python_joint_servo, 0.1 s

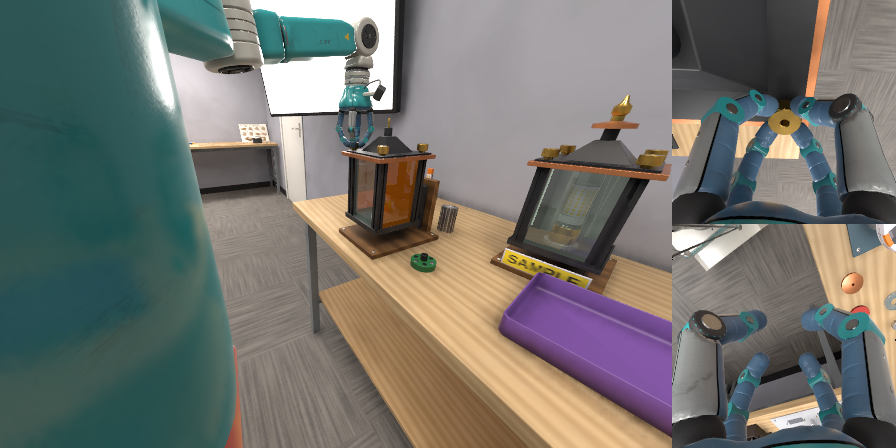R joints 80 99 -51 139 118 -94 138, 275 -327 1094, 0 -1 -100, 24 -97 1, 41, tips 0 -27 123, 27 0 123, 0 27 123, -27 0 123. L joints 69 76 -54 59 -91 99 -139, 505 575 1028, 0 1 -100, -74 -67 0, 18, tips 0 16 122, 15 0 123, 0 -16 123, -16 0 123. Torso joints 447. Base. Head 57 24. Camera 127 78 1074, 49 77 -41, 84 -54 0
right.servo_j([1.398, 1.721, -0.898, 2.426, 2.063, -1.645, 2.416])
right.gripper.move(0.041)
right.move_thumb(0.000, -0.027, 0.123)
right.move_index(0.027, 0.000, 0.123)
right.move_middle(0.000, 0.027, 0.123)
right.move_ring(-0.027, 0.000, 0.123)
left.servo_j([1.200, 1.325, -0.947, 1.037, -1.596, 1.723, -2.432])
left.gripper.move(0.018)
left.move_thumb(0.000, 0.016, 0.122)
left.move_index(0.015, 0.000, 0.123)
left.move_middle(0.000, -0.016, 0.123)
left.move_ring(-0.016, 0.000, 0.123)
torso.move(0.447)
base.move(0.000, 0.000, 0.000)
head.move(0.998, 0.422)

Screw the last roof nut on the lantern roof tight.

right.move_middle(0.000, 0.028, 0.123)
left.servo_j([1.200, 1.327, -0.947, 1.039, -1.595, 1.724, -2.518])
left.gripper.move(0.020)
left.move_thumb(0.000, 0.018, 0.122)
left.move_index(0.017, 0.000, 0.123)
left.move_middle(0.000, -0.017, 0.123)
left.move_ring(-0.018, 0.000, 0.123)
